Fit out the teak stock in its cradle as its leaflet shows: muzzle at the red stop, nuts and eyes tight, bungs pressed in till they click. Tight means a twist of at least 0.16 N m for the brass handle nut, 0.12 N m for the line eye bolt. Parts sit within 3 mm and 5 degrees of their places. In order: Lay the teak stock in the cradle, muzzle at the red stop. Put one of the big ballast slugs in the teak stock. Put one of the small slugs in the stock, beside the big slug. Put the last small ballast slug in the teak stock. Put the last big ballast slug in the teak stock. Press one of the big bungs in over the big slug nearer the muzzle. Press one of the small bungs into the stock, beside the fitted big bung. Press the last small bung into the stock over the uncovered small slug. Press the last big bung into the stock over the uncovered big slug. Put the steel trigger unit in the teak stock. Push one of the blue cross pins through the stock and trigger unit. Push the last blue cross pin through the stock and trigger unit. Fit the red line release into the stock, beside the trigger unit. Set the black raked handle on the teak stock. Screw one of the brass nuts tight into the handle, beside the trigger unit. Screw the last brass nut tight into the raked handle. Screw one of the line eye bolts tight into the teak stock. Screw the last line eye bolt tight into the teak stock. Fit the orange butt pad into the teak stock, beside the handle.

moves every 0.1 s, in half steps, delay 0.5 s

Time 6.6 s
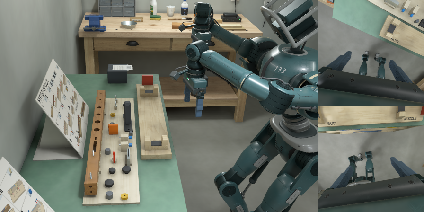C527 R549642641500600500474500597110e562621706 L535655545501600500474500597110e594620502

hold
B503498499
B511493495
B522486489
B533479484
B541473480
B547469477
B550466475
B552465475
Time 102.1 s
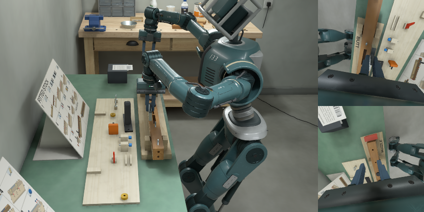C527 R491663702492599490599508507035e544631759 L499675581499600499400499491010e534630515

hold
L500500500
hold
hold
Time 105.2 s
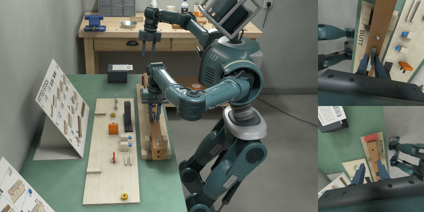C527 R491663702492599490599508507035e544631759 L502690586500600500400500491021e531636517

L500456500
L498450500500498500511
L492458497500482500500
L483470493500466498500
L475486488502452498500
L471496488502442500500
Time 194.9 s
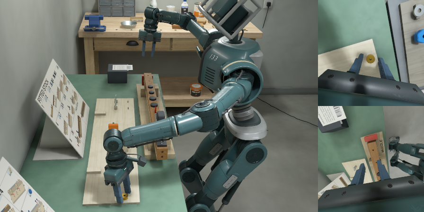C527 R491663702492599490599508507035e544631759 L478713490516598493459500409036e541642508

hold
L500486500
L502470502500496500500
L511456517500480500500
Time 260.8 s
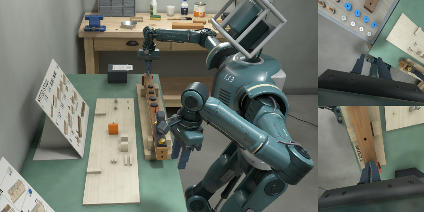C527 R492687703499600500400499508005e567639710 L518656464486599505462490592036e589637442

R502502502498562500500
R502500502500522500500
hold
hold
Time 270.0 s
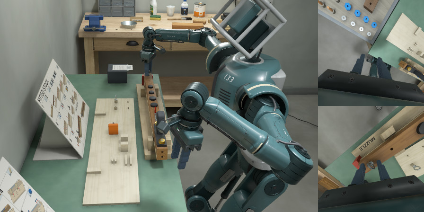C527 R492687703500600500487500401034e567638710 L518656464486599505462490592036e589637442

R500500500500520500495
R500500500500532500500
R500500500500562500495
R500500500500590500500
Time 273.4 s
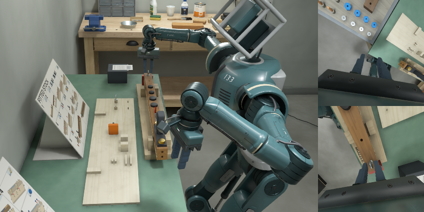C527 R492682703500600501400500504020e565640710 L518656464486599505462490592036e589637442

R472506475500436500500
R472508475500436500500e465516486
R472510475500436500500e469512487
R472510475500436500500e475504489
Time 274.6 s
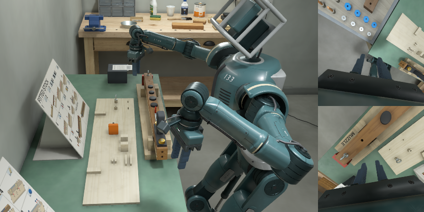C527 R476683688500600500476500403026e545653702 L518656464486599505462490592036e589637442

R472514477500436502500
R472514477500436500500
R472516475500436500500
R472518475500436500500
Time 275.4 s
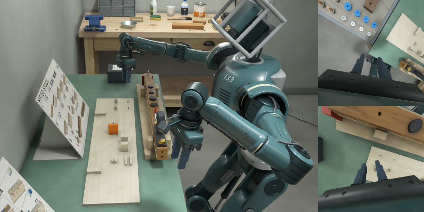C527 R464689678501600500563499422026e535655696 L518656464486599505462490592036e589637442

R474520477500436500500
R478520480500448500500
R483518486500462502500
R493512493500480500500
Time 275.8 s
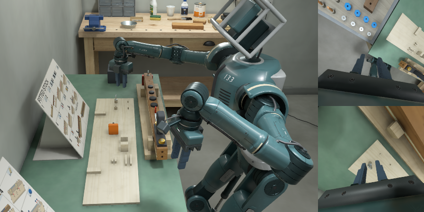C527 R458694672500600500594500466026e528656691 L518656464486599505462490592036e589637442

R498504498500494500500
hold
R500500500
hold
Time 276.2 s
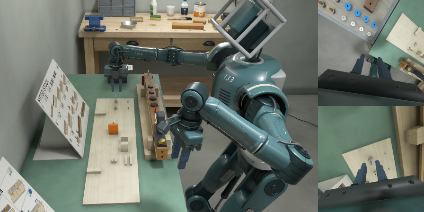C527 R453698668500600500600500505026e524657686 L518656464486599505462490592036e589637442

hold
hold
R500516500
R502532500
R502536500
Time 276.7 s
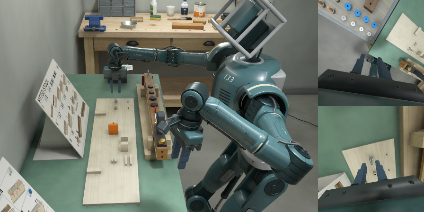C527 R453699667500600500600500508026e524657686 L518656464486599505462490592036e589637442

R500530500
R500518498
hold
hold
R500500502500500500474
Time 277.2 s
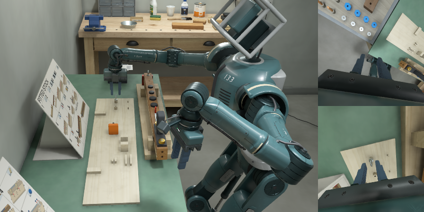C527 R453702667500600500600500508026e524659686 L518656464486599505462490592036e589637442

hold
R500500500
hold
hold
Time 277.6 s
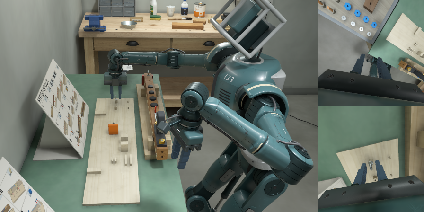C527 R453706667500600500600500508026e525660686 L518656464486599505462490592036e589637442

hold
hold
hold
hold
hold
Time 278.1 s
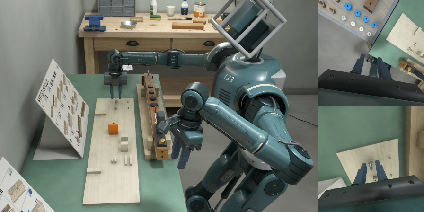C527 R453706667500600500600500508026e525660686 L518656464486599505462490592036e589637442

hold
hold
R500484500
R502468500
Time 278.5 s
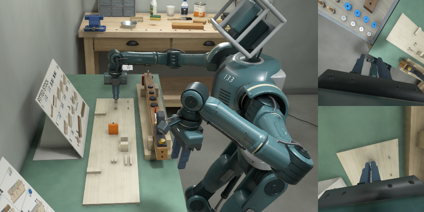C527 R453706667500600500600500508005e525660686 L518656464486599505462490592036e589637442

R514456505
R529450513
R550448523
R565450531500498500500
R575456534
R577460534
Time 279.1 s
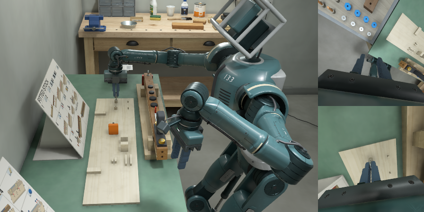C527 R454701668500600500600500508005e525658687 L518656464486599505462490592036e589637442

R579464534
R581468537498498498500
R581472537
R577478534
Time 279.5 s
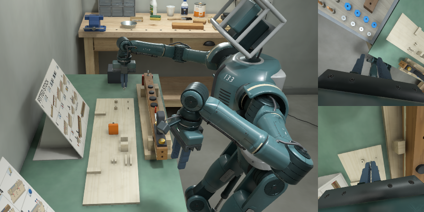C527 R467690674499600501600501509005e536654697 L518656464486599505462490592036e589637442

R558488526
R538500518
R519504510
hold
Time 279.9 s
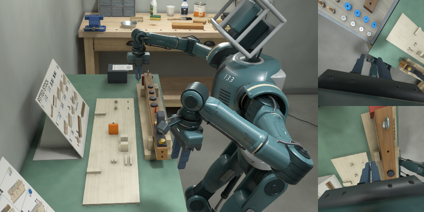C527 R485682682499600500600501510005e553647706 L518656464486599505462490592036e589637442

hold
hold
hold
hold
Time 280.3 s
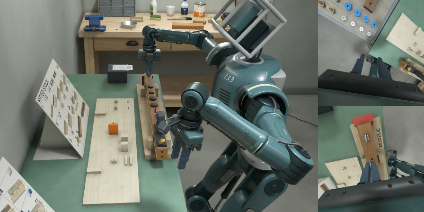C527 R494681686500600500600500510005e563641709 L518656464486599505462490592036e589637442

hold
R500508500
R500514502
R500512502
R500508500
R500508500
R500508500
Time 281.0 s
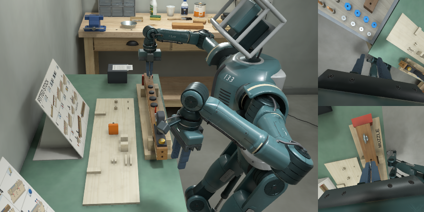C527 R494681686500600500600500510005e563641709 L518656464486599505462490592036e589637442

R500506500
R500504500
hold
hold
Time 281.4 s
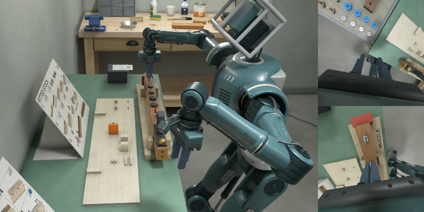C527 R494684686500600500600500510005e564641710 L518656464486599505462490592036e589637442

R500504500
R500508500
R500508500
hold
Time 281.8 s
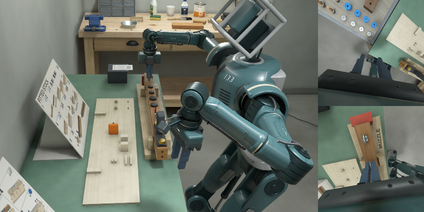C527 R494685686500600500600500510005e564641710 L518656464486599505462490592036e589637442

hold
R500500502498546500504
R500500502498594500500
R500500502500610500500
R500500502500610500500
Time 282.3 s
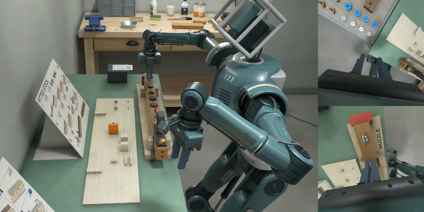C527 R494686686500600500600500510005e564641710 L518656464486599505462490592036e589637442

R500500502500610500500
R500500502500610498500
R500500502500610498500
R500500502500610500500
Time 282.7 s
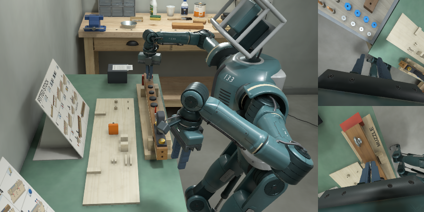C527 R494686686500600499597500476005e564641710 L518656464486599505462490592036e589637442

R500500502500610500500
R500500502500610498500
R500500502500610498500
R500500502500612498500
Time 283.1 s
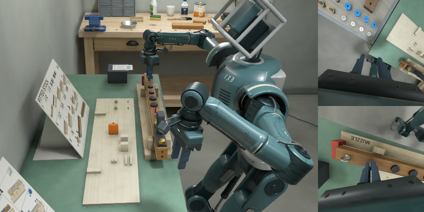C527 R494686686500600499538499407005e564641710 L518656464486599505462490592036e589637442

R500500502500612498500
R500500502498610500500
R500500502498610500500
R500500502500610498500
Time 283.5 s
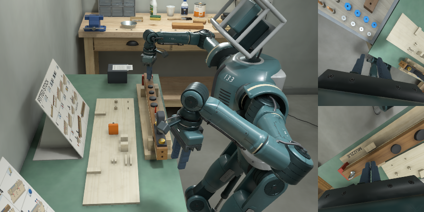C527 R494686686500600500457499410005e564641710 L518656464486599505462490592036e589637442

R500500502500610498500
R500500502500610500500
R500500502500610500500
R500500502498604498500
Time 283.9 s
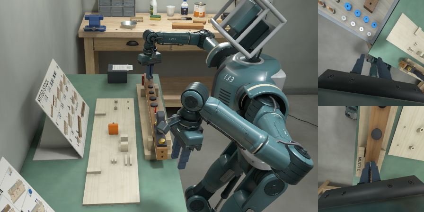C527 R494686686499600499404499472005e565641710 L518656464486599505462490592036e589637442

R500500502500564500500
R500500502500522500500
hold
hold
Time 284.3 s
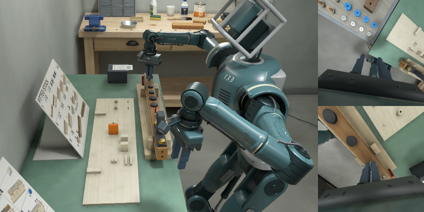C527 R494686686500600500415500552005e564641710 L518656464486599505462490592036e589637442

R500500502500492500529
R500500502500478500500
R500500502500444500500
R500500500500410500500
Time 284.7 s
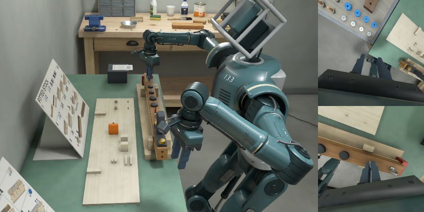C527 R494686686500600499441500581005e564641710 L518656464486599505462490592036e589637442

R500502498500394500500
R500502500500392502500
R500500500500392502500
R500498500502392502500
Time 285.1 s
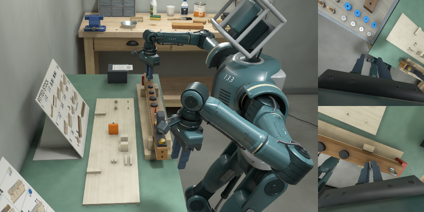C527 R494686686500600499431500573020e564641710 L518656464486599505462490592036e589637442

R500500500502392502500
R500500500500392500500
R500500500500392500500
R500500500500394500500
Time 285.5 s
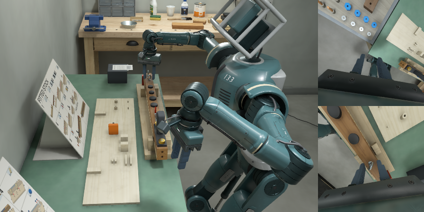C527 R494686686500600499400500502034e564641710 L518656464486599505462490592036e589637442

R500500500500394502500
R500500500500392502500
R500500500500392500500
R500500500502392500500
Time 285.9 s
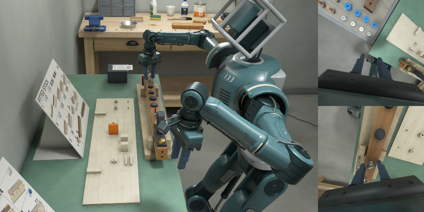C527 R494686686500600499430500428034e564641710 L518656464486599505462490592036e589637442

R500500500500392502500
R500500500500392502500
R500500500500392500500
R500500500500392500500
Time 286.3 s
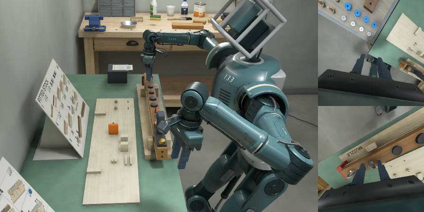C527 R494686686500600499504499400034e564641710 L518656464486599505462490592036e589637442

R500500500500394502500
R500500500500394502500
R500500500500392500500
R500500500500392500500
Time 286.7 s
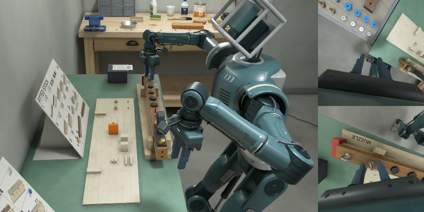C527 R494686686500600500576500435034e564641710 L518656464486599505462490592036e589637442

R500500500502392502500
R500500500502392502500
R500500500500392500500
R500500500500392500500
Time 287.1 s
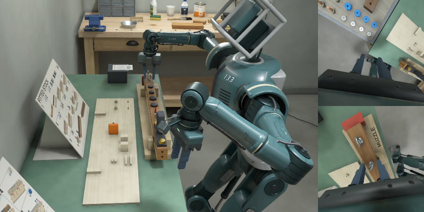C527 R494686686500600499599500510034e564641710 L518656464486599505462490592036e589637442

R500500500500392500500
R500500500500402500495
R500500500500442500500
R500500500500486500495
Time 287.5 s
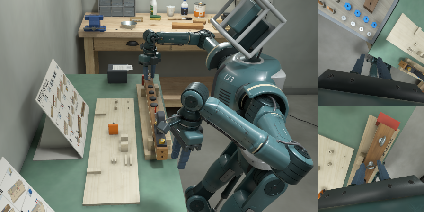C527 R494686686500600500560500580034e564641710 L518656464486599505462490592036e589637442

R500500500500506500495
R500500500500512500495
R500500500500520500495
R500500500500532500495
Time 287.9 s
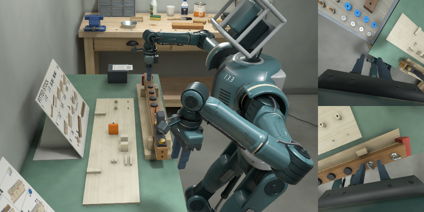C527 R494686686500600499491501600029e564641710 L518656464486599505462490592036e589637442

R500500500500562500495
R500500502500590500495
R502500502500602498495
R502500500500606498496
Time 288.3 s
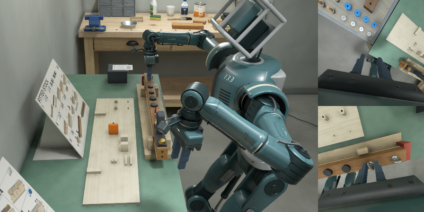C527 R494686686500600499495501600019e564641710 L518656464486599505462490592036e589637442

R500500500500606498500
R500500500500606500497
R500500500500606500500
R500500500500606500500
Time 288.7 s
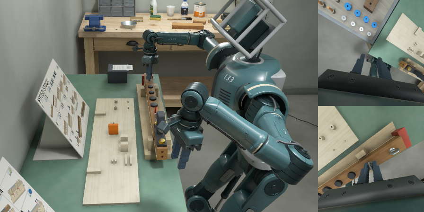C527 R494686686500600499546501589010e564641710 L518656464486599505462490592036e589637442

R500500500500606500500
R500500500500604500500
R500500500500604498504
R500500500498606498500
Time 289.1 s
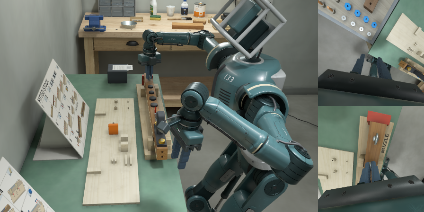C527 R494686686500600500596500529005e564641710 L518656464486599505462490592036e589637442

R498500500500606500500
R498500500500606500500
R498500500500606500500
R498500502500606500500
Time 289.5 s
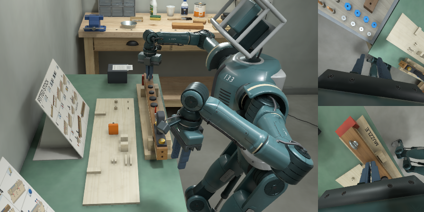C527 R494686686500600500588500452005e564641710 L518656464486599505462490592036e589637442

R498500502500606500500
R500500502500606498500
R500500502500606498500
R500500502500606500500
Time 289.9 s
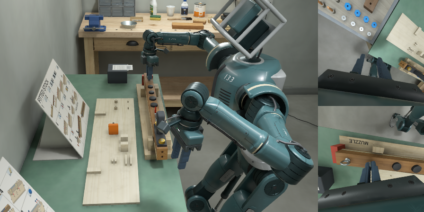C527 R494686686500600500526500403005e564641710 L518656464486599505462490592036e589637442

R500500502500606500500
R500500502500604498500
R500500502500604498500
R500500504498606500500
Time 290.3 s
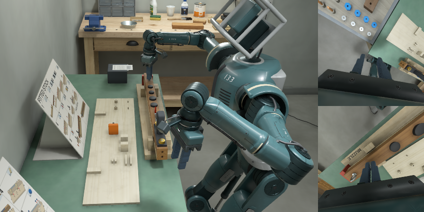C527 R494686686500600500449500414005e564641710 L518656464486599505462490592036e589637442

R500500504500606500500
R500500504500606498500
R500500502500606498500
R502500502500600498500
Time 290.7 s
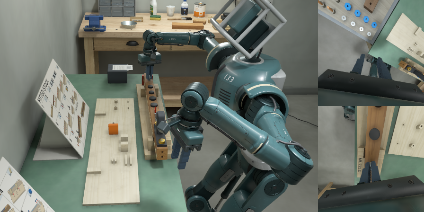C527 R494686686500600500403500476005e564642710 L518656464486599505462490592036e589637442

R502500502500562500500
hold
hold
hold
